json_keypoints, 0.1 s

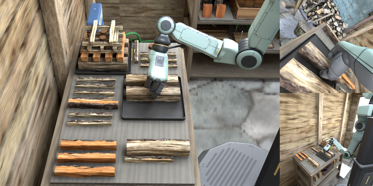R 414 291 59, 21 15 -97, -59 81 0, 28, tips 20 23 149, 20 85 150, 8 54 76, -13 52 68. Base. Camera -137 1154 1015, 42 -59 -69, -81 -59 1
{"arm": {"points": [388.9, 272.8, 175.2, 427.8, 271.6, 59.2, 399.4, 310.5, 59.3], "thumb": [19.9, 22.6, 148.5], "index": [19.9, 85.4, 149.7], "middle": [8.1, 54.2, 76.1], "ring": [-13.4, 52.1, 67.6]}, "base": [0.0, 0.0, 0.000]}

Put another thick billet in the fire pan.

{"arm": {"points": [388.0, 272.2, 174.1, 423.1, 276.5, 58.1, 402.7, 304.5, 58.2], "thumb": [19.9, 21.6, 148.5], "index": [19.9, 86.4, 149.7], "middle": [8.2, 54.2, 76.1], "ring": [-13.3, 52.2, 67.6]}}
